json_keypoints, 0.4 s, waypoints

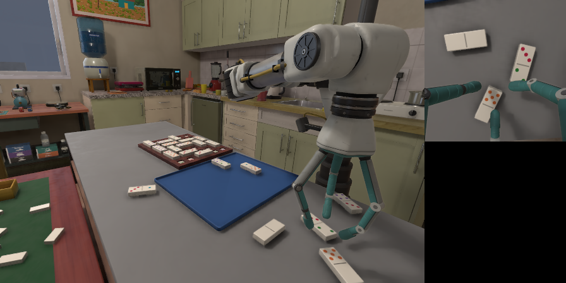R 634 10 69, -1 -1 -100, -59 81 0, 47, tips 0 -31 200, 26 15 199, -26 15 200. Base. Camera 1035 11 330, -80 -52 -30, -55 84 2
{"arm": {"points": [635.5, 11.3, 188.7, 654.1, -16.8, 68.7, 614.6, 37.8, 68.7], "thumb": [0.0, -30.7, 199.5], "index": [26.0, 14.7, 199.2], "middle": [-25.8, 14.7, 199.5]}, "base": [0.0, 0.0, 0.000]}

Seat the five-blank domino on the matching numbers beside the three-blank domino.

{"arm": {"points": [656.3, 49.2, 156.6, 678.9, 23.9, 36.7, 634.6, 74.6, 36.6], "thumb": [0.0, -31.2, 199.5], "index": [26.2, 14.7, 199.2], "middle": [-25.2, 14.1, 198.9]}, "base": [-0.1, 0.0, 0.000]}
